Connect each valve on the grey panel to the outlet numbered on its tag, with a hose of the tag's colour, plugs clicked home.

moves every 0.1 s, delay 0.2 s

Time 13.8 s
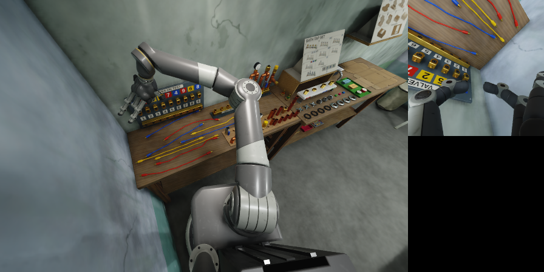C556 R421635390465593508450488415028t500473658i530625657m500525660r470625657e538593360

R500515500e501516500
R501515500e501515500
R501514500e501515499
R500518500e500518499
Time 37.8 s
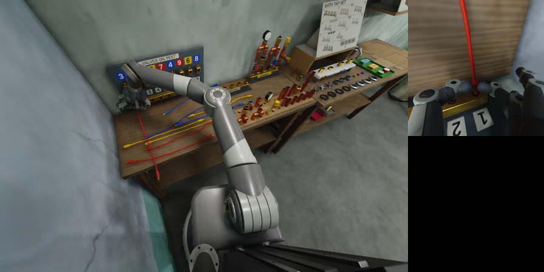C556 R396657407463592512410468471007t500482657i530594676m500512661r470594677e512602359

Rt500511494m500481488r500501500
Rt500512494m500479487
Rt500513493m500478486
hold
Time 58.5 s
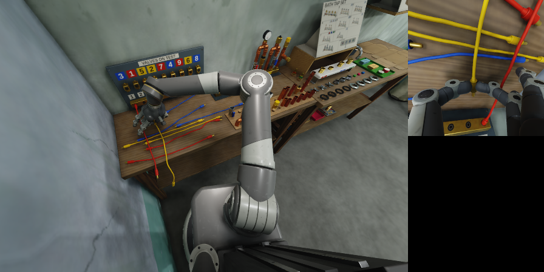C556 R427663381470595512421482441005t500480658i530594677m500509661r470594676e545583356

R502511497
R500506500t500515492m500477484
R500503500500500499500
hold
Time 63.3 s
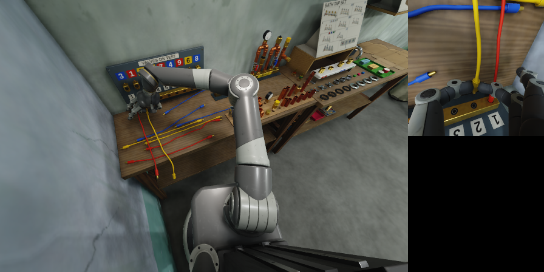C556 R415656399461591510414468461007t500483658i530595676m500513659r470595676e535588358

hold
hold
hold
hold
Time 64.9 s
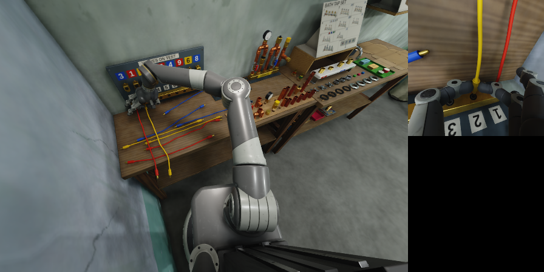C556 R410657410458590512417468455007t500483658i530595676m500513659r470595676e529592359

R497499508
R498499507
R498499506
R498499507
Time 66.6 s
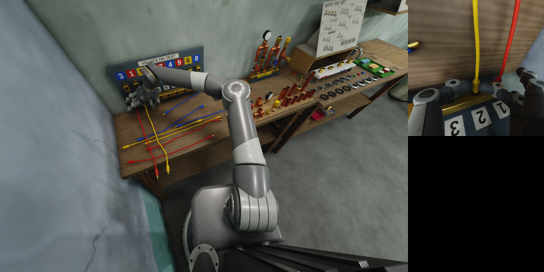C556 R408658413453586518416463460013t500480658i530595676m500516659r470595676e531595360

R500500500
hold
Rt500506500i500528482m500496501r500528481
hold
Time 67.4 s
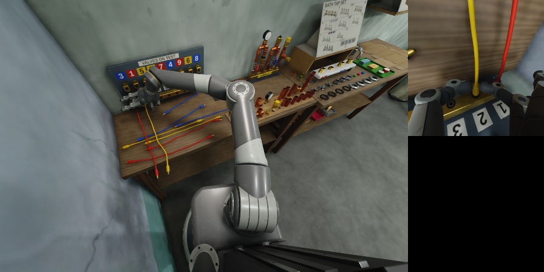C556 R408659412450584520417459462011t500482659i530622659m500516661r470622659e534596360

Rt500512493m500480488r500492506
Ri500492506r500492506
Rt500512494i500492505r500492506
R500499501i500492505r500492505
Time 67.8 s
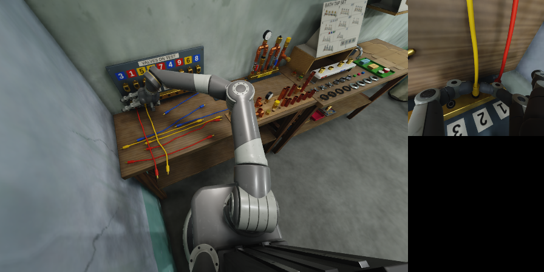C556 R408659412450584520417459462008t500483657i530617663m500515659r470617663e534596360

R499499503i500492505r500492505
R498499506i500492505r500492505
R497499508i500492504r500492505
R497498510i500492504r500492505
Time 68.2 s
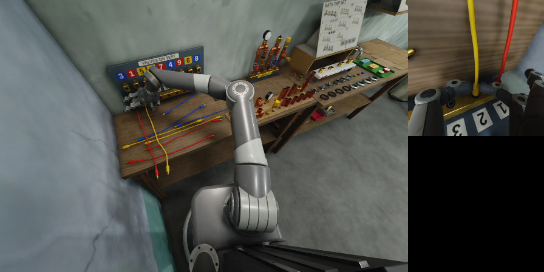C556 R408659413450584520417459462008t500483657i530608669m500515659r470608669e534596361

R496498512i500493504r500494503
R496498513
R496499510
Ri500497501r500497501
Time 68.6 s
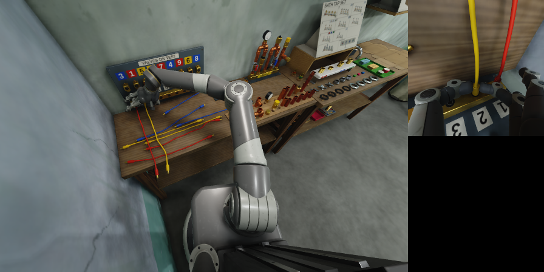C556 R407658415450584520417459463008t500483657i530598674m500515659r470599675e532597361

R497498510
hold
hold
R499499505t500506497m500490495
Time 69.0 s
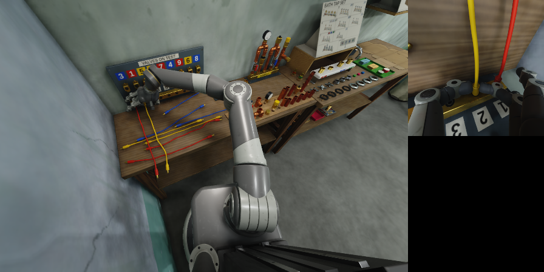C556 R407659415450584519417459463008t500483657i530594676m500514658r470595676e532597361

R500500501t500500501m500499500
R500500500t500498500m500501500
Rt500497500m500502500
Rt500496500m500502499
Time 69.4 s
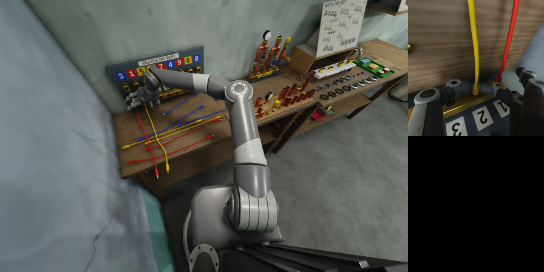C556 R408658414450584520417459462010t500482657i530594676m500516659r470595676e533596361

Rt500496500m500503499
R499500500
hold
Ri500513493m500502501r500514493
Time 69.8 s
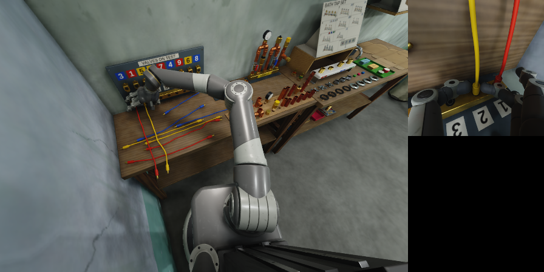C556 R408658414450584520417459462017t500478657i530594676m500519658r470595676e533596360

R501500500i500517491r500520489
R502499498t500496501i500521488m500504502r500519488
R503498494i500515490r500515490
R506494488i500512491r500511491e511496499
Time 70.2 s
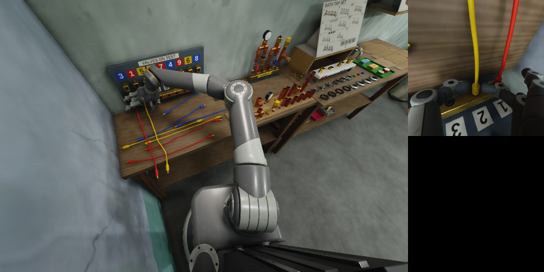C556 R408659414450584520417459462020t500477657i530607670m500521659r470610669e532596360

R510490482i500509493r500508493e516492498
R514483477501500498500m500501500r500505496e518483495
R517475474501499497500
R519474478501495496500i500501499
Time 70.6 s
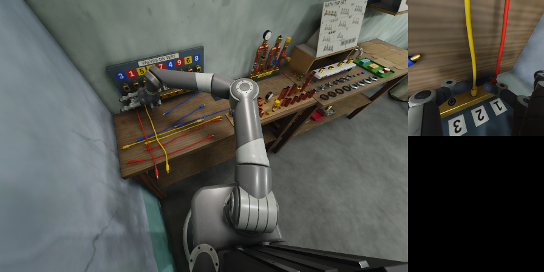C556 R411655408450584520417460462026t500474658i530623658m500523660r470623658e537594360

R520478487501488494500
R518486497502481494500
R516493505502475494500e502504501
R516498509502472493500e497508503
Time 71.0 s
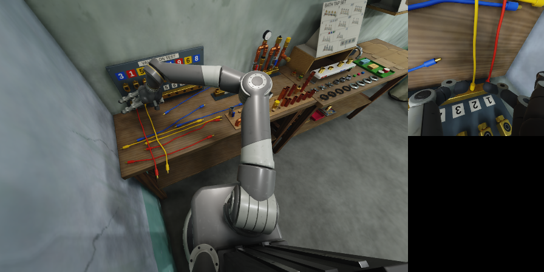C556 R419645400454587517420467451027t500474658i530625657m500524660r470625657e544584357

R516500510502471494500
R515500509503471494500
R516500510504471494500
R515501509505471495500
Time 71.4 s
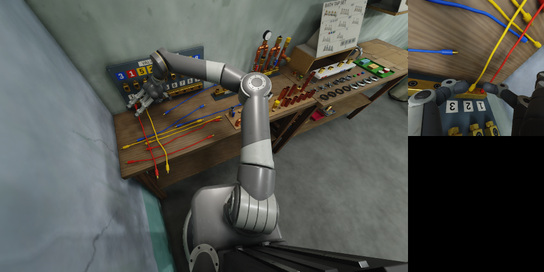C556 R427644403458591502445476420027t500473658i530625657m500524660r470625657e545586357

R516502509506471496500e491502501
R517504510506471497500e491503502
R516509509506472497500e494503501
R514515508506475498500
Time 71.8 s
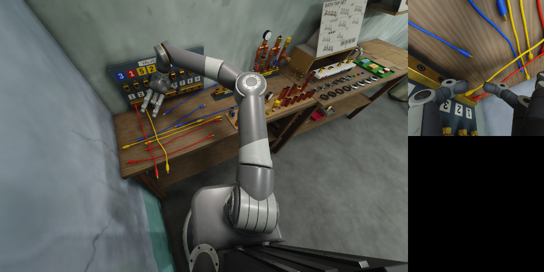C556 R434645407465593492485486402027t500473658i530625657m500524660r470625657e540586357

R512522507505479498500
R509524505503486499500
R504521502502494499500
R501513501501498500500
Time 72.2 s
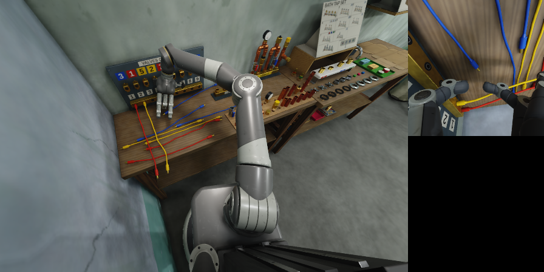C556 R440653410472595488520494402027t500473658i530625657m500524660r470625657e538588358

R500506499
hold
hold
hold
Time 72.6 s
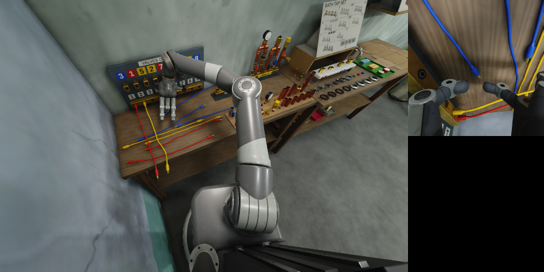C556 R441658410472595488523495403027t500473658i530625657m500524660r470625657e539591359

hold
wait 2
R499510501500499500500
R498520501500498500500e497513504
R498526500500497500500e498515504
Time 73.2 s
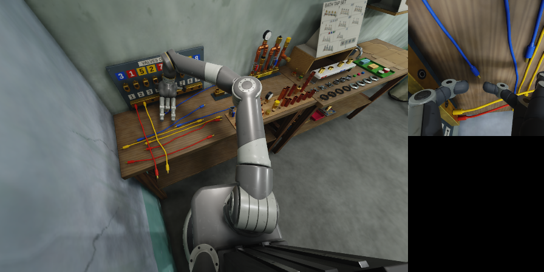C556 R441658410472595488523495403027t500473658i530625657m500524660r470625657e539591359

R499525499e499515504
R499519500
R499513500
R500507500
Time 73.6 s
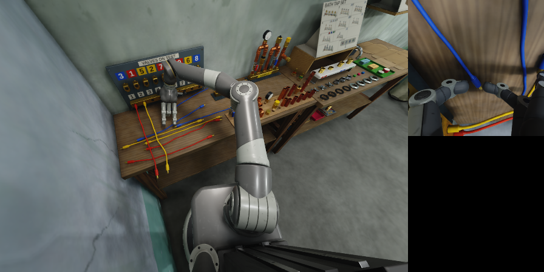C556 R440669410472595487526494404027t500474658i530625657m500524660r470625657e538597361

hold
Ri500496503
Ri500496504
Ri500495504
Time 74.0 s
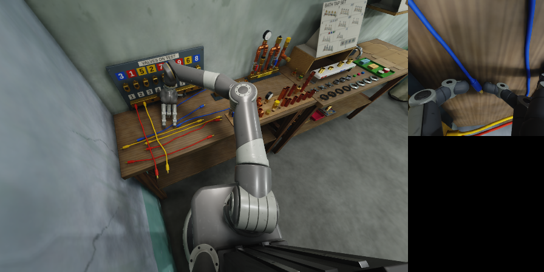C556 R440670410473595487526494404027t500474658i530627654m500524660r470625657e538598361

Rt500504500i500496504m500496500
Ri500497502m500495500
Rt500504500i500498502m500495500
R501503500t500503501m500495500
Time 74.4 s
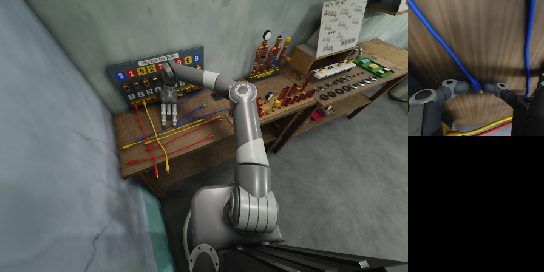C556 R440670411473595487526494404024t500475657i530627655m500522660r470625657e538598361

Rt500503501m500495500
Rm500495500
Rt500499500m500495500
Rt500503498i500494505m500493496r500499501
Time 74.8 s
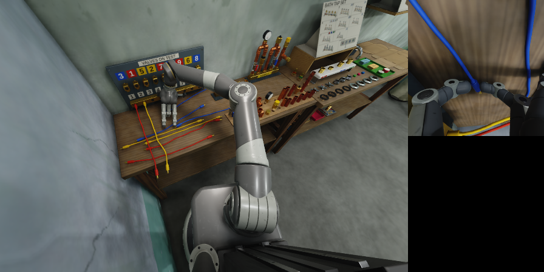C556 R440670411473595487526494404015t500478658i530628654m500517661r470625657e538598361

Rt500508496i500493506m500487492r500495504
Rt500512494i500493506m500482488r500491507
Ri500493506m500484490r500492506
Rt500512495i500493506m500482489r500492506
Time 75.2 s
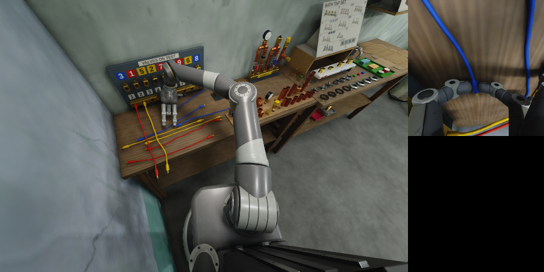C556 R440671410473595486526493404009t500480656i530627655m500513659r470621660e537598361

Ri500493506m500481489r500492505
Ri500493506r500492505
Rr500492505
Ri500493506m500480488r500492505
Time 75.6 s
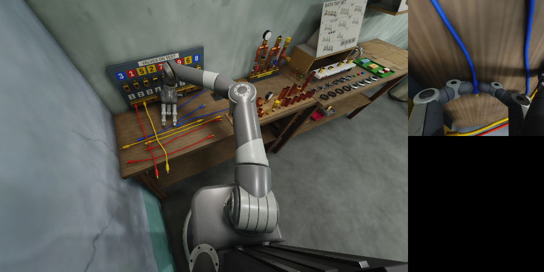C556 R440671410473595486526493404007t500482656i530626656m500513660r470610668e537598361

Rr500492505
Rr500491504
hold
R501499501i500493506r500495502
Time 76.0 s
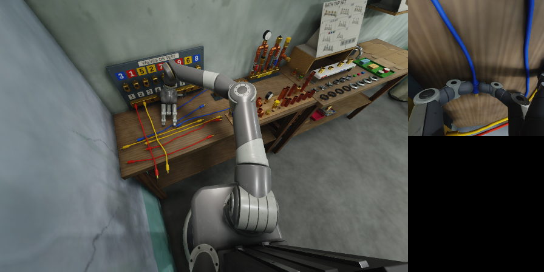C556 R440671410473595486526493404007t500482656i530625656m500513660r470601673e537598361

R501494501
R501485501i500493506m500480487
R501479501i500492506
R500484500t500507497i500492506m500485491r500498501
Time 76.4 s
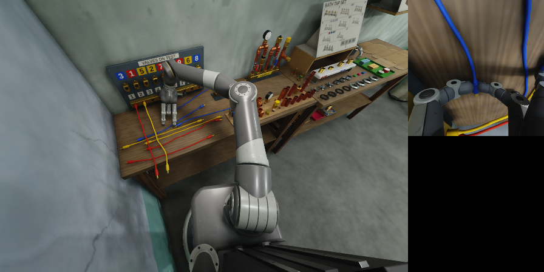C556 R440669410473595486526493404007t500482656i530621660m500513660r470595676e537597361

Rt500504499i500492506m500490494r500497501
Ri500492505m500491495r500498501
Ri500492505r500500501
R500497498i500492505r500501500
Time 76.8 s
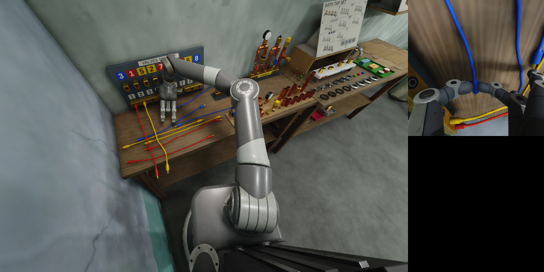C556 R440663410472595487526495404007t500482657i530611667m500513660r470593677e538594360

R503484490498502503500i500492505e513497499
R506470481496504506500i500492504e527495497
R510464472494506510500i500493504m500490494r500501499
R510465466493509512500t500506497i500494503m500488493
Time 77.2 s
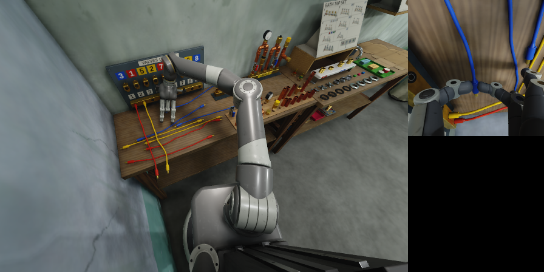C556 R441659407469594486525494403008t500482657i530602673m500513660r470593677e541593359

R509462470494511511500t500508496m500486491
R507455478496513509500t500509495m500484490e536493488
R504450485497515507500t500510495i500499500m500482489e528488487
R503448490499516506500t500511494m500480487e521481486
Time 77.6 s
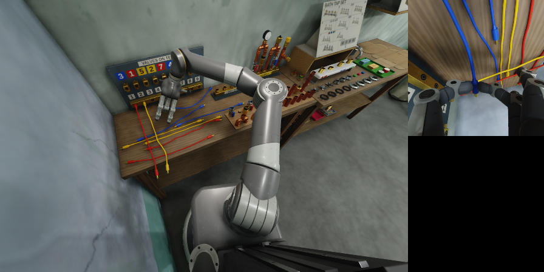C556 R444642394453587485511489401007t500482657i530595676m500512660r470594676e560591356

R502447491500516505500e517477485
R501447491500516505500t500512494m500479487e514476484
R502447491500516505500e512475483
R502447491501516504500e510474482
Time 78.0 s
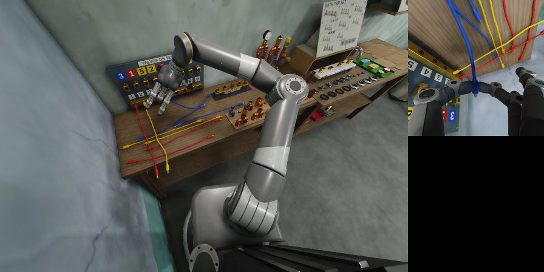C556 R445618390443582498487488402006t500482657i530594676m500512660r470594676e570583349

R502447491501517504500
R502447491501517505500
R502447491502516505500
R502448491502516504500e500470477
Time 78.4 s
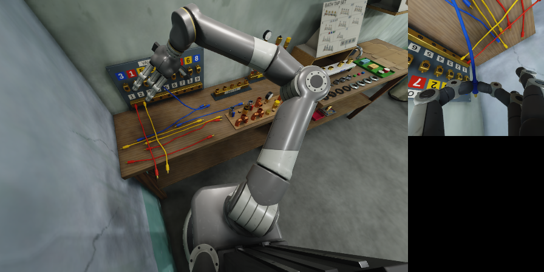C556 R446595386439578514463488408006t500482657i530594676m500512660r470594676e575570341

R502448489502516503500e497470476
R502451486502516503500e496469473
R505455477502516502500e497468468
R507461468501516501500
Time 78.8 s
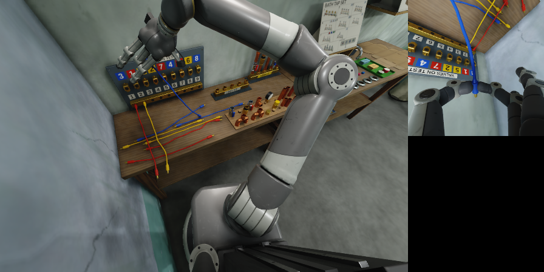C556 R447571382441574532442488420006t500482657i530594676m500512660r470594676e575556330

R509471460500516500500
R510482456500516500500
R511493452500516500500
R512502451500515499500e504486469
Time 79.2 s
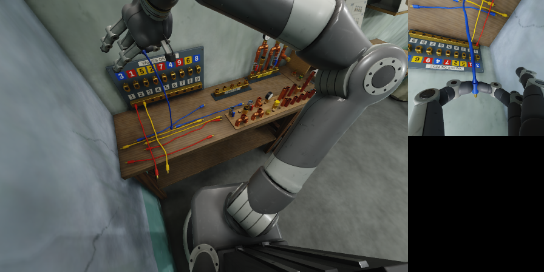C556 R450556367449573547424488437006t500482657i530594676m500512660r470594676e574543314

R511511456500514499500e504491477
R509520464499511499500
R505534479499507499500
R501545494
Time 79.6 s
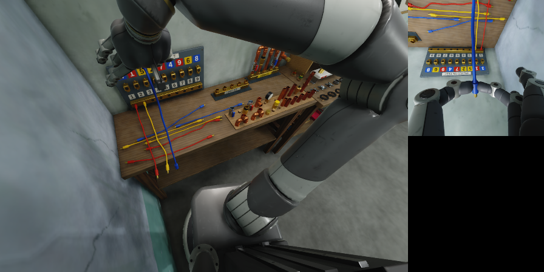C556 R455558348461572557411488455006t500482657i530594676m500512660r470594676e577537300

R499552501
R499553503
R499553502499500500500
R499553503
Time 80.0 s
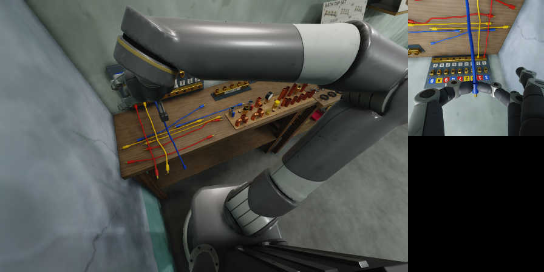C556 R456579344464572559409488459006t500482657i530594676m500512660r470594676e579538300

R499554503499499500500
R499553502499499500500
R499553503
R499553503
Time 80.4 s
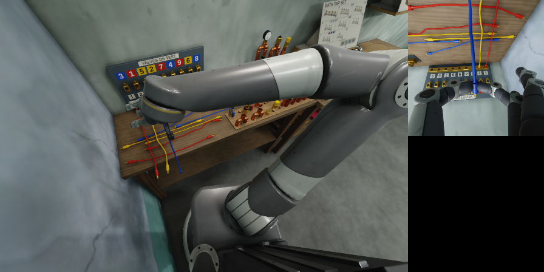C556 R455603346464573558409488459006t500482657i530594676m500512660r470594676e578539304

R499553504499499500500
R497551506498499500500
R493547514496499500500
R490543522493499500500
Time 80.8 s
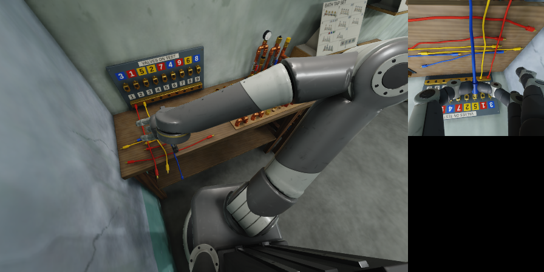C556 R455626348464574557410488459006t500482657i530594676m500512660r470594676e572537307

R486537531490499500500
R483532537489498500500
R481523543490498500500
R479513547490498500500
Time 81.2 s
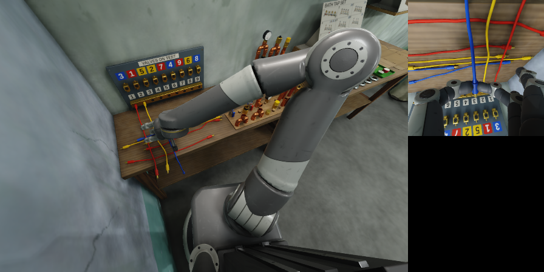C556 R450645358464580548410483460006t500482657i530594676m500512660r470594676e561539317

R477506549490498500500e493535539
R476504550490498500500e491539539
R476504550489497501500t500511495m500481487e487541538
R477504548487497501500t500507497i500498501m500486491r500498501e483543535
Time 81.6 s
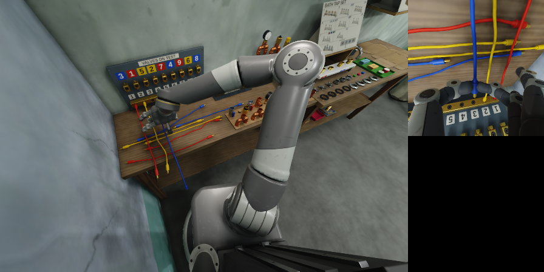C556 R440651378463587533411477460006t500482657i530594676m500512660r470594676e556551334

R480506544488497500500t500505498m500490493e479541530
R482508538491497501500i500499500r500499501
R487508527495498501500i500501500
R493507516r500501500
